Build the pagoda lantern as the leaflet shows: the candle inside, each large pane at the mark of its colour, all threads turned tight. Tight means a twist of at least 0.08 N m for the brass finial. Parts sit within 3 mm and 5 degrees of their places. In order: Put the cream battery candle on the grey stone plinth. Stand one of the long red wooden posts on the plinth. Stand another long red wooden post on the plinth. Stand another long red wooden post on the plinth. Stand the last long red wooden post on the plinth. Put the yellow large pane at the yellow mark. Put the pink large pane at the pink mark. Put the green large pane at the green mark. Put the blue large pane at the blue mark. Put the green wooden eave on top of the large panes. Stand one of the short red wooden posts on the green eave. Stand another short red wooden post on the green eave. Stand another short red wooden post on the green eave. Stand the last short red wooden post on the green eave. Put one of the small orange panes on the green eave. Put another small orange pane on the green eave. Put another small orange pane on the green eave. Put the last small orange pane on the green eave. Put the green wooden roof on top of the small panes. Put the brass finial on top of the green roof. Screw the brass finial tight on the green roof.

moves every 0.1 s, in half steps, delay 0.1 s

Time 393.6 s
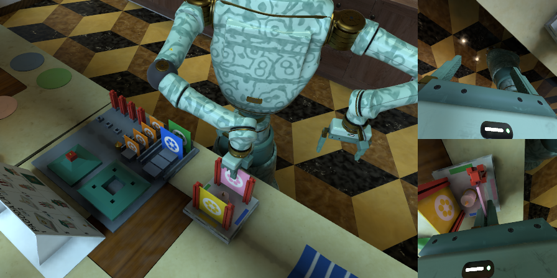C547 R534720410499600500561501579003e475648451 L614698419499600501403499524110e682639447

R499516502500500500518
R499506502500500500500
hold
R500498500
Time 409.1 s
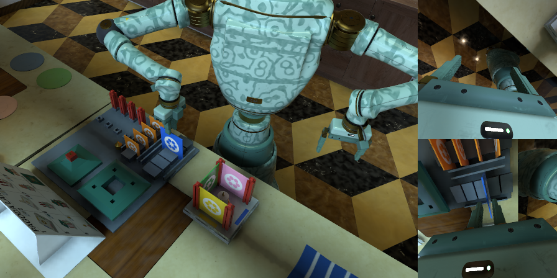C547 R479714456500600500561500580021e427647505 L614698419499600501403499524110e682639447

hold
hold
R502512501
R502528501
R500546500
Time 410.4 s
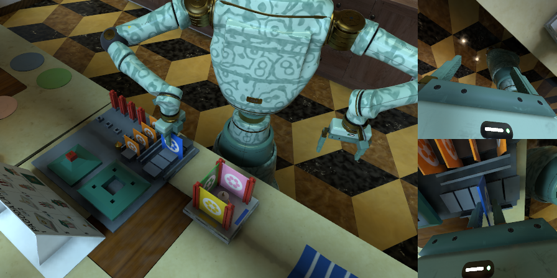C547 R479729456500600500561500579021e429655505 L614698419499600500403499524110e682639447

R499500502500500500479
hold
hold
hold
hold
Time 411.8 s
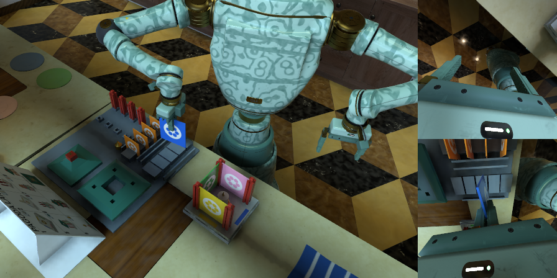C547 R482705453500600500539500592003e428645501 L614698419499600500403499524110e682639447

R539430459500464500500
R543438452500464500500
R548446445500462500500
R551454441500462500500
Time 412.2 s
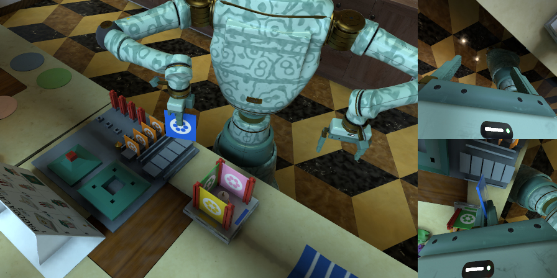C547 R489693444500600500516500599003e431642491 L614698419499600500403499524110e682639447

R555460438500464500500
R556466437498464499500
R556472437498462499500
R557478435498462499500
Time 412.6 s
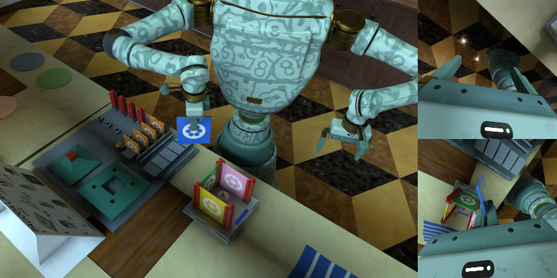C547 R501685431500600501489499599003e440638474 L614698419499600500403499524110e682639447

R558482433498464499500
R558486433497464501500
R558490433497464501500
R558494431498464499500
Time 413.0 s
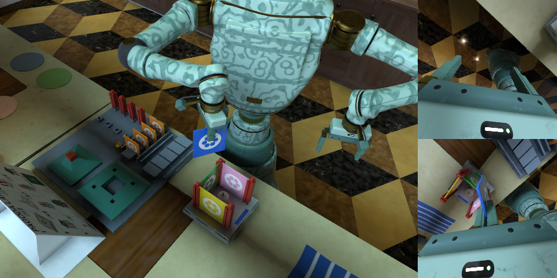C547 R513681417500600501462499593003e454638461 L614698419499600500403499524110e682639447

R558500431498462499500
R560502432497462498500e586522460
R558506433496464499500
R556510434496466499500
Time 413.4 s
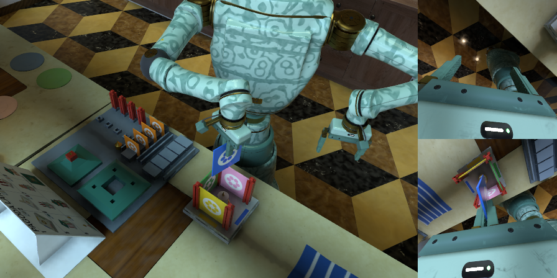C547 R526681402501600502438499579003e471640451 L614698419499600500403499524110e682639447

R548514441497468501500
R540518453498474499500
R524518468498482499500
R511516484497488501500
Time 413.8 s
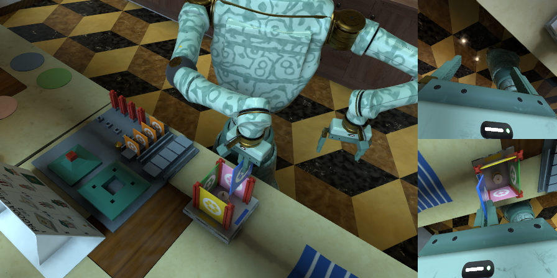C547 R537684390500600502422499562003e492643446 L614699419499600501403499524110e682639447

R503510495
hold
hold
R498498499
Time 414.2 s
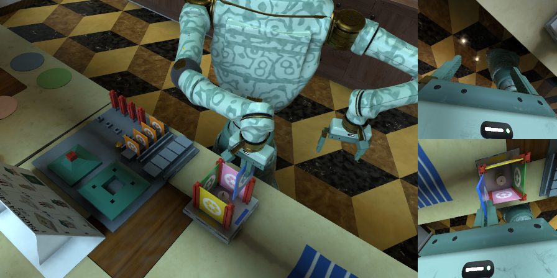C547 R537686389500600501420500560003e493644446 L614698419499600501403499524110e682639447

hold
hold
R499500502
R499504502
R497508501
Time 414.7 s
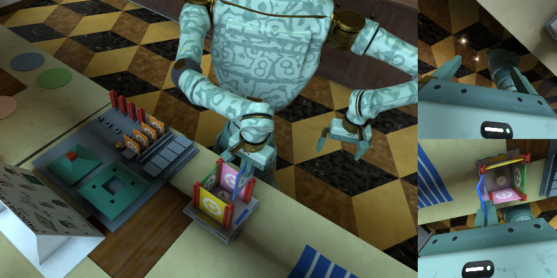C547 R537686389500600500420500561003e493643446 L614698419499600501403499524110e682639447

R498508499
R498508499
R500510500
R499510502
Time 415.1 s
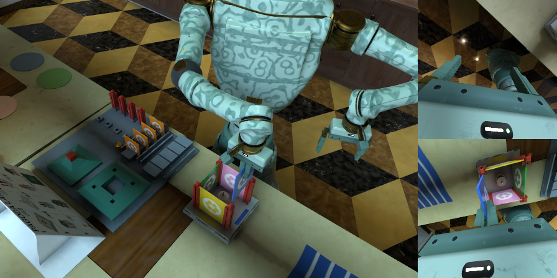C547 R537688389500600501420500561003e493645446 L614698419499600501403499524110e682639447

R499510502
R499510502
R500510500
R500508500
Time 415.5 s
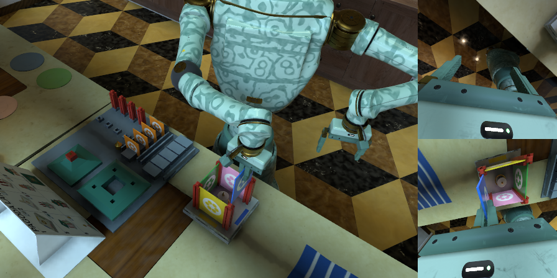C547 R536690389500600501420500561003e493646446 L614698419499600501403499524110e682639447

R500508500
R499510502
R501510503
R501508503
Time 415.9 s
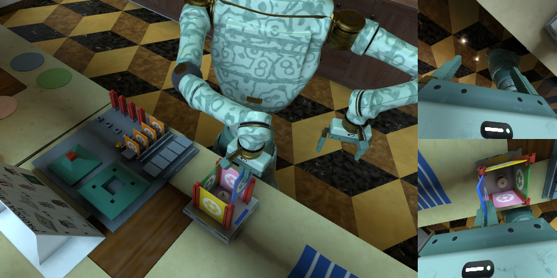C547 R536693389500600501420500561003e493648446 L614698419499600501403499524110e682639447

R500504500
hold
hold
hold
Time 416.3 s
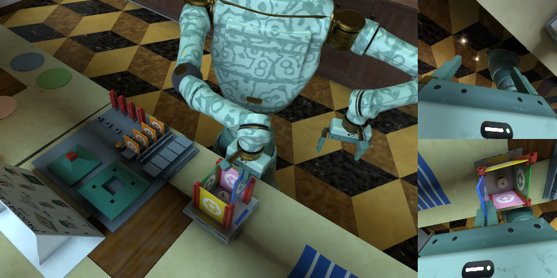C547 R537694389500600501420500561003e493648446 L614698419499600501403499524110e682639447

R499516502
R499536502
R499560502
R500576500
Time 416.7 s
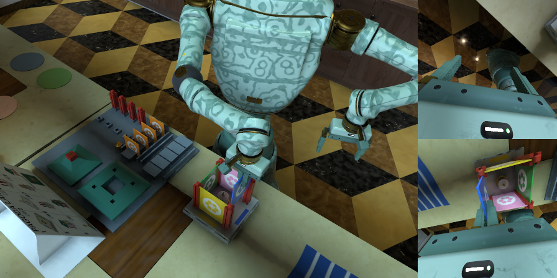C547 R536699389500600501420500561003e494650447 L614698419499600501403499524110e682639447

R500586500
R500584500497500501500
R501572503
R499554502
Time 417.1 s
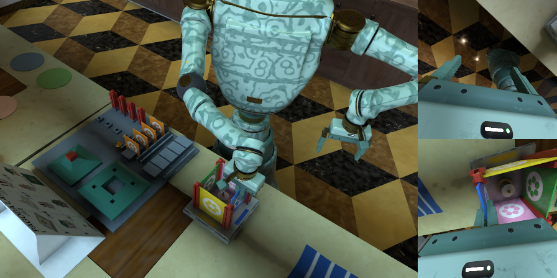C547 R537717389500600501420500561003e497658449 L614698419499600501403499524110e682639447

R499534502
R500516500500500500518
R500506500
hold
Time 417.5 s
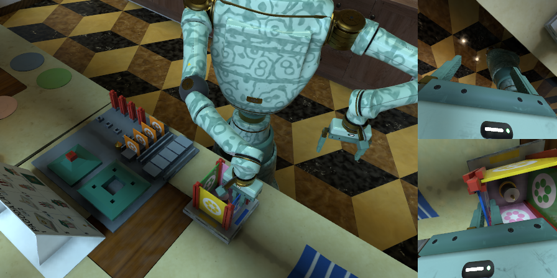C547 R536723389500600500420500561021e498662451 L614698419499600501403499524110e682639447

hold
hold
hold
R499480502
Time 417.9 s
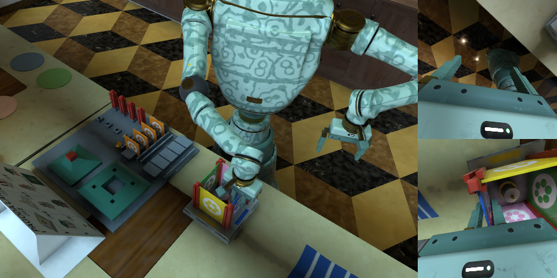C547 R536723389500600500420500560021e499662451 L614698419499600501403499524110e682639447

R499460502
R500438500
R499424502
R491408503
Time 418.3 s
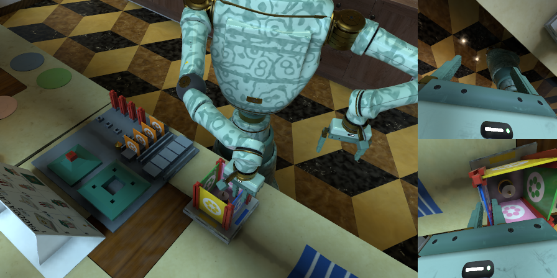C547 R536714389500600500420500561021e496660450 L614698419499600501403499524110e682639447

R475406505500500500540
R445424508500500500540
R419450512502500501540
R400478514503500499520 L499498502
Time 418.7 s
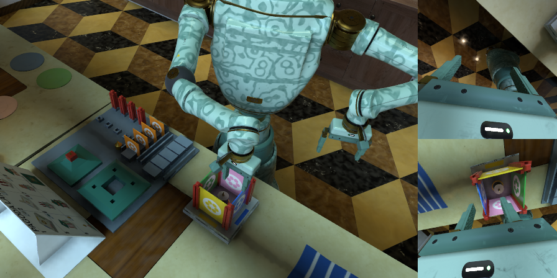C547 R529697390500600499420501561066e488653448 L614698419499600501403499524110e682639447

R395500515
R394516516
R397526516
R399530515
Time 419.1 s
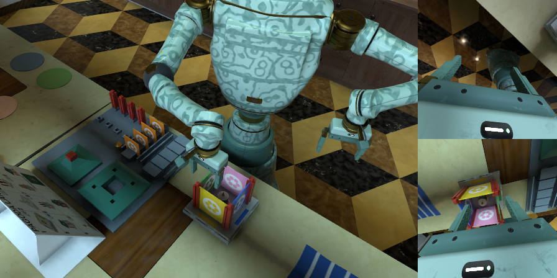C547 R507697393500600500420500560077e472654454 L614698419499600501403499524110e682639447

R402536515
R403538513499502502500
R403542513
R405544514
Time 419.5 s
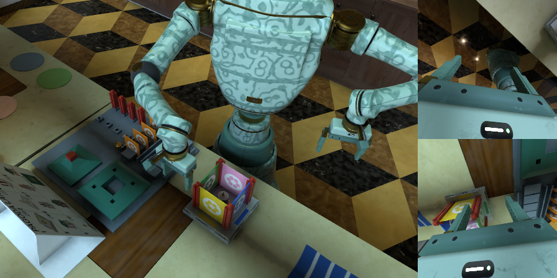C547 R486705395500600500421500561077e460658462 L614698419499600501403499524110e682639447

R406546515
R408546514
R408550514
R410554513
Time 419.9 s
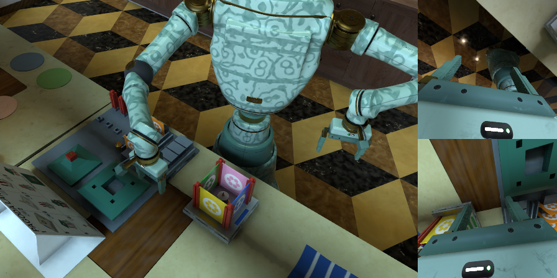C547 R464717398500600500421500561077e453663470 L614698419499600501403499524110e682639447

R414554511
R425550509
R443542509
R462532505
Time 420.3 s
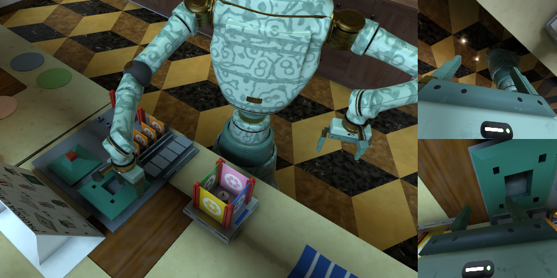C547 R449727400501600501421500561077e452665472 L614698419499600500403499524110e682639447

R479522502
R492512502499500502500
hold
hold
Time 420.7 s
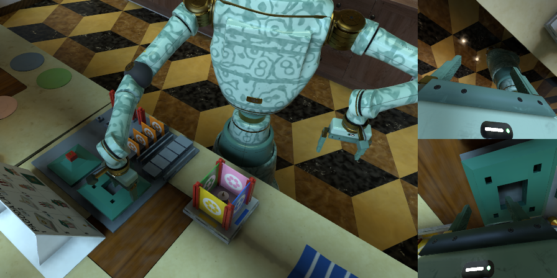C547 R445731401500600500421500561077e453666472 L614698419499600501403499524110e682639447

hold
R500502500
R500506500
R503508499
R502510501
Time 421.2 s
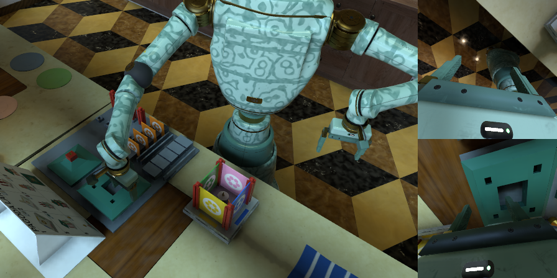C547 R445732401500600500421500561077e453666472 L614698419499600501403499524110e682639447

R500510500
R500510500
R500510500
R502510501
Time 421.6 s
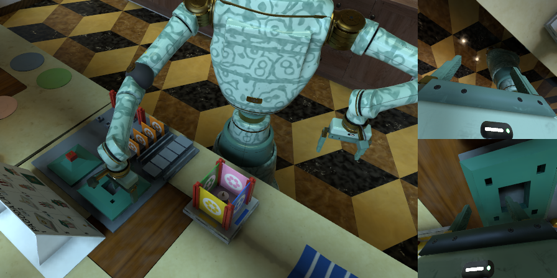C547 R445734401500600500421500561077e454667472 L614698419499600501403499524110e682639447

R500510500
R500510500
R500510500
R502510501
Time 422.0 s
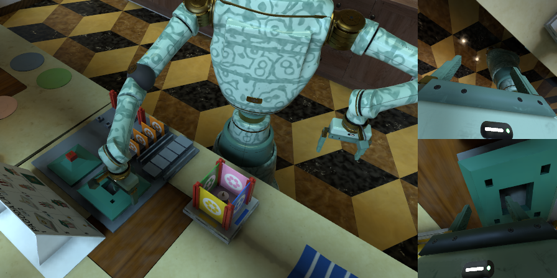C547 R445736401500600500421500561077e455667471 L614698419499600501403499524110e682639447

R500510500
R500510500
R500506500
hold
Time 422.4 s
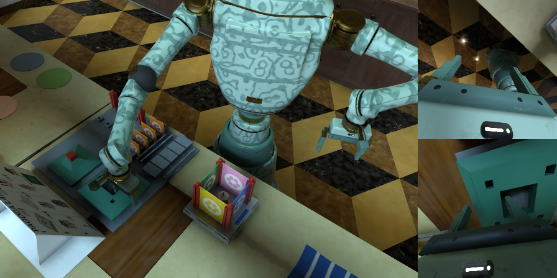C547 R445739400500600500421500561077e456668471 L614698419499600501403499524110e682639447

R499500502
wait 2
R500498500500498500460
R502498501500498500460
R502500501500500500460
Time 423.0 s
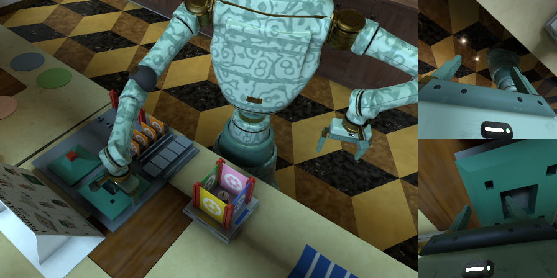C547 R445739401500600500420500561069e456668471 L614698419499600501403499524110e682639447

R499500502500500500490
R500500500500500500490
R500500500500500500490
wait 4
R499482502
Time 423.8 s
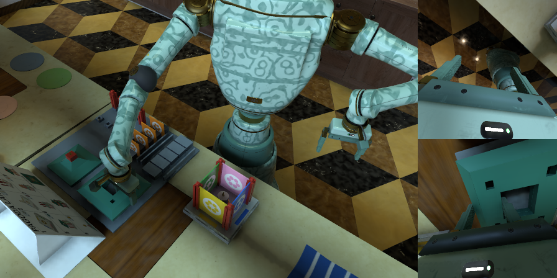C547 R445739401500600500420500560058e456668471 L614698419499600501403499524110e682639447

R502462501
R510438500
R521420498
R539414496
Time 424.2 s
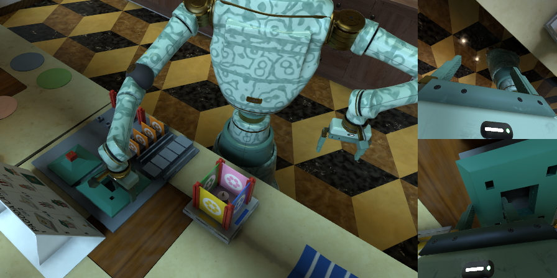C547 R446730401500600500420500561058e452666473 L614698419499600501403499524110e682639447

R559414492
R576422489
R584432488
R591442488
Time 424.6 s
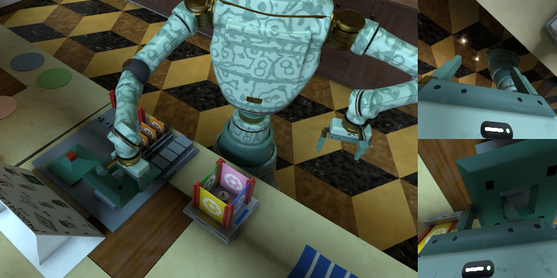C547 R457716399500600500421500561058e451663472 L614698419499600501403499524110e682639447

R596450489501500498500
R600456489
R604462487
R604466487
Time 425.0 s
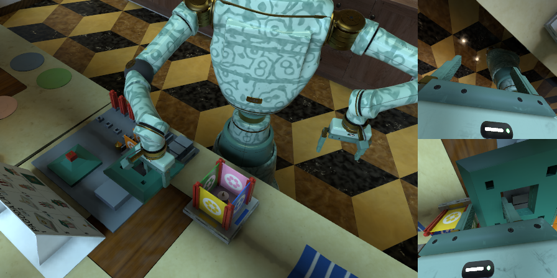C547 R476705397500600500421501561058e455660466 L614698419499600501403499524110e682639447

R605470485
R604476487
R604480487
R604484487
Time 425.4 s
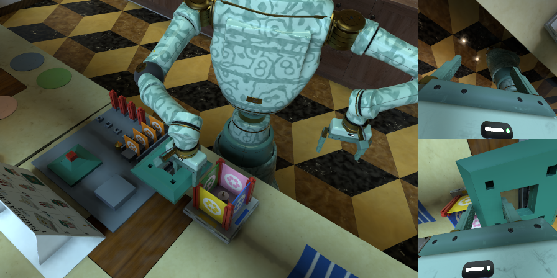C547 R498700394500600500421500561058e465656458 L614698419499600501403499524110e682639447

R606490488
R604496487
R601502488
R587508490
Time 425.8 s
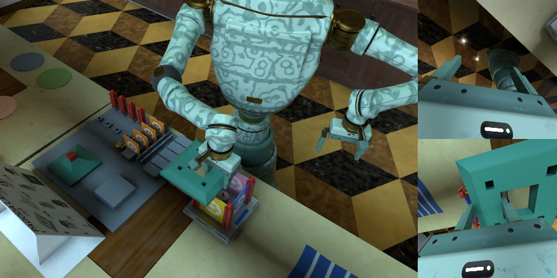C547 R521698391500600500421500561058e480654451 L614698419499600501403499524110e682639447

R568516494
R541520497500500500500
R520518499
R507510500
